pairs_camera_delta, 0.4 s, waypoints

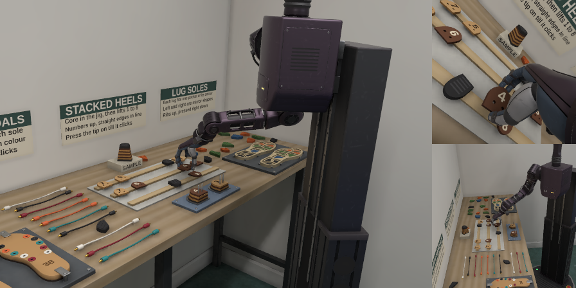R -108 78 1518, -6 95 30, -83 -22 52, 45, tips 13 10 104, 21 67 105, 5 67 105, -8 34 49, -18 34 44. Base. Camera 601, 5 -95 -30

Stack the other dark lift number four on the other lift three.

position x=+82 y=+0 z=-50 rotation rx=-0.3 ry=+1.4 rz=+0.3 grip=-15 thumb thumb_x=+1 thumb_y=+13 thumb_z=-1 index index_x=-1 index_y=-6 index_z=-1 middle middle_x=+0 middle_y=-6 middle_z=-1 ring ring_x=-1 ring_y=+1 ring_z=-1 little little_x=+0 little_y=+0 little_z=-1 | base forward=+0 left=+0 turn_left=+0.0
